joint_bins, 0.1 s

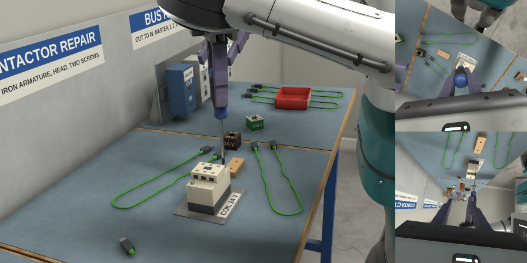R joints 103 77 -97 114 -33 50 119, 431 -145 260, 17 89 -43, -98 19 0, 55. L joints 112 13 -89 94 -68 94 -73, 395 -1 219, 0 0 -100, -43 90 0, 29. Torso joints 387. Base. Camera 218 734 478, 27 -88 -40, -96 -26 -7

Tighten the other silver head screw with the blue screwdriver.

128 128 128 128 128 128 128 109 133 128 123 129 133 123 171 0 127 128 128 128
